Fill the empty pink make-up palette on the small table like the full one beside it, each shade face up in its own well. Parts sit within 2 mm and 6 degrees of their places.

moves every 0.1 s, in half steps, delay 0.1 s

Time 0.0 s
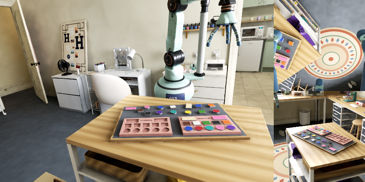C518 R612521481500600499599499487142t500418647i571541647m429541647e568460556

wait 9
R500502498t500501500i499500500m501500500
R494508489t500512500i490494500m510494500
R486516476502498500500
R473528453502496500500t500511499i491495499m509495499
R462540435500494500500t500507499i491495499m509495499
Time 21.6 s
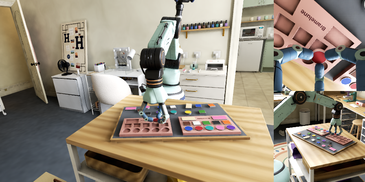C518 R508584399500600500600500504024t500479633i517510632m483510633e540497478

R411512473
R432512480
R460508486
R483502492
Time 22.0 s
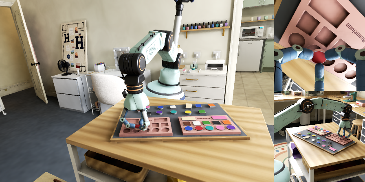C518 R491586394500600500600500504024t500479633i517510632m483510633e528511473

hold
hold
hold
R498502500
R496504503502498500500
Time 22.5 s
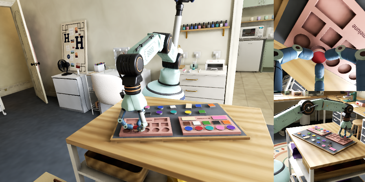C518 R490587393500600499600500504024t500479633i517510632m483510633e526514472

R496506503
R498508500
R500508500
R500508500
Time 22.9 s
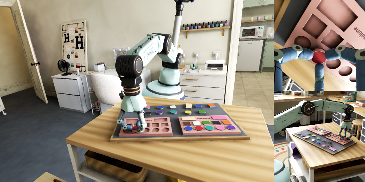C518 R489588394500600500600500505024t500479633i517510632m483510633e526515472

R500506500
hold
Rm507494495
hold
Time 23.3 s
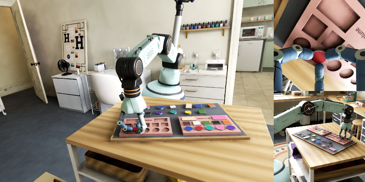C518 R489589394500600500600500505024t500479633i517510632m483510633e526516472

hold
Rt500503498i497498498m504497497
Rt500500499i501500500m501500500
R500496500t500498500i502501500m498501500
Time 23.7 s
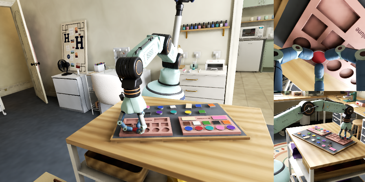C518 R489589394500600500600500505024t500479633i517509632m483509633e526515472

R502492502t500495500i504502500m496503500
R510482511t500493500i507504500m492505500
R521476521m494504500
R540478539500502500500
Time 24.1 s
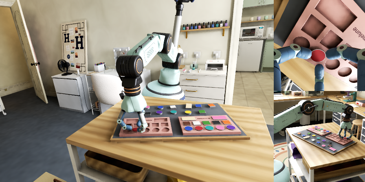C518 R490587394500600500600500505032t500475633i520511632m480512633e527513472

R555484557
R562490566500502500500
R567496569500504500500
R569500569
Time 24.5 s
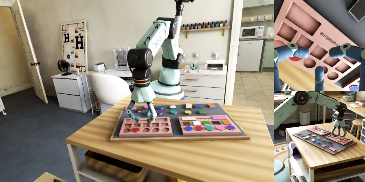C518 R501584406500600499600500503040t500472632i524514632m476514633e536495481

R567502569502504500500
R567502569
R567504569502502500500
R569508569502504498500
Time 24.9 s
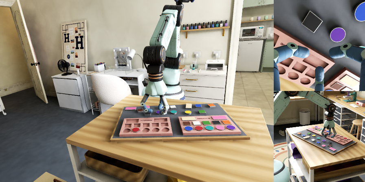C518 R515584421499600499600501500040t500472632i524514632m476514633e547481491

R566510567
R564510565500502500500
R560510562500504500500
R545510546
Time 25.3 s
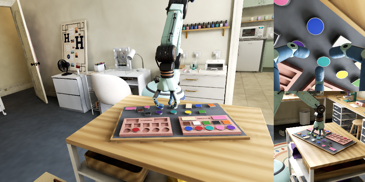C518 R529586436500600499600500498040t500472632i524514632m476514633e556472502

R528508528
hold
R503502504
hold
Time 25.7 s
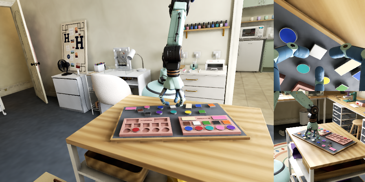C518 R536588443500600499600500497040t500472632i524514632m476514633e559470506

hold
R500508498
R500518500500502500500
R500520500
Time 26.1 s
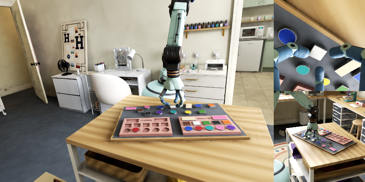C518 R536589443500600499600500497040t500472632i524514632m476514633e559470506

R500514500
hold
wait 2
Rt500506500i496498500m504497500
hold
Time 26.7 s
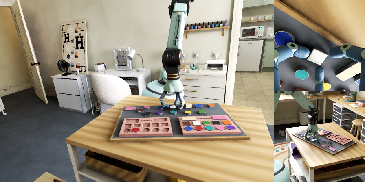C518 R536591443500600499600500496040t500472632i524514632m476514633e559471504

Ri496498500m504497500
Rt500503500i496498500m504498500
Rt500498500i499500500m501500500
Rt500500499i497499499m503498498
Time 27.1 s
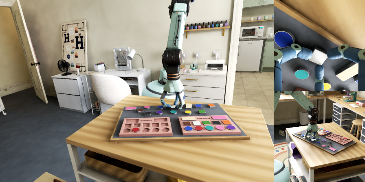C518 R536591443500600499600500496030t500478633i520511633m480511633e559471504

Rt500501499i496498498m505498497
Rt500502499
Rt500503499i495498497m505498497
Ri494497497m506497497
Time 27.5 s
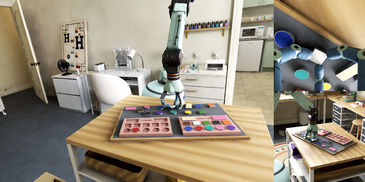C518 R536591443500600499600500496029t500477632i520511632m481511632e559471504

R500498500t500503499m507497497
R500488500t500504498i493496496m507496496
R493478495m508496496
R484472486t500505497m507496496
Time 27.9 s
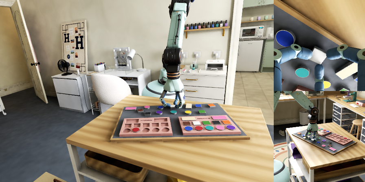C518 R536589443500600499600500496029t500477632i520511632m481511632e559470505

R466476473
R445480454502502500500
R432486439
R426494434500502500500
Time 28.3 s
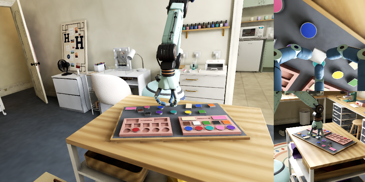C518 R527584435500600500600500495029t500477632i520511632m481511632e556472503

R424500434
R422500435498502502500
R422502435500504502500
R424504434500504500500
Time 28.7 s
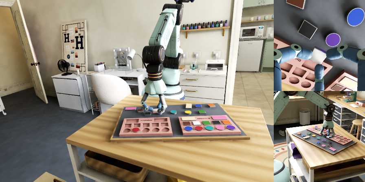C518 R511584420500600500600500494029t500477632i520511632m481511632e546481492

R426508436
R426510438498502500500
R440512448
R458510462498502502500
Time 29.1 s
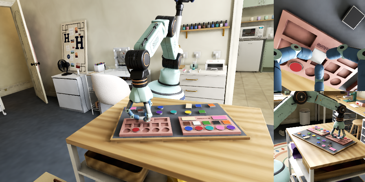C518 R495586407500600501600500492029t500477632i520511632m481511632e534495481

R479506479
R491502491
R498500498
hold
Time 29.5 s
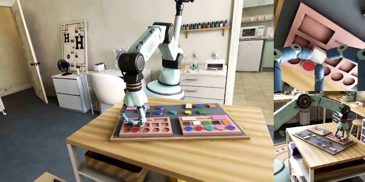C518 R491587403500600500600500491029t500477632i520511632m481511632e529502477

hold
R500500500
R500504500500502500500
R500508500
R500508500
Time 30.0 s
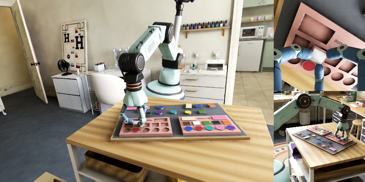C518 R491587403500600500600500491029t500477632i520511632m481511632e530502477

R500508500
R500508500i493496497m506495496
R500506500
hold
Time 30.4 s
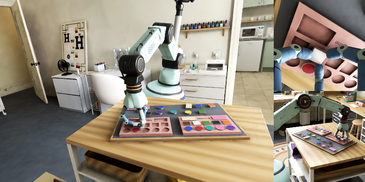C518 R491589403500600500600500490029t500477632i520511632m481511632e529503477

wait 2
Rt500503498i497498498m503497498
Rt500501500i499500500m501500500
R500496500t500498500i502501500m498501500
R498492502t500495500i504502500m496502500
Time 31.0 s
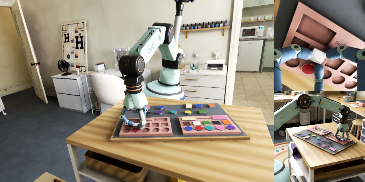C518 R491589403500600500600500490029t500477632i519511633m481510632e529503477

R496484513i505503500m495503500
R492476529
R486476555m498502500
R481486576
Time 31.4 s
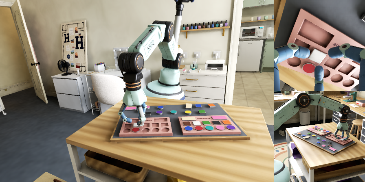C518 R490586406500600500600500490038t500472632i523513633m477513632e530499479

R478496586
R477502590500502500500
R475506593
R477510590
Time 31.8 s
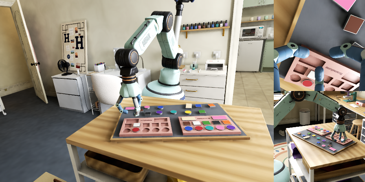C518 R485585424500600499599500490040t500472632i524514633m476514632e530487489

R477512588
R478512582502502500500
R485510561
R489508538
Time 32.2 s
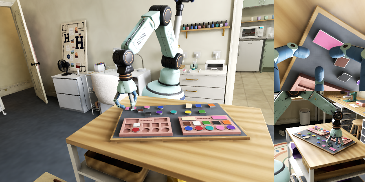C518 R479587445500600499599500488040t500472632i524514633m476514632e529479499

R496506517
R499502504
hold
hold
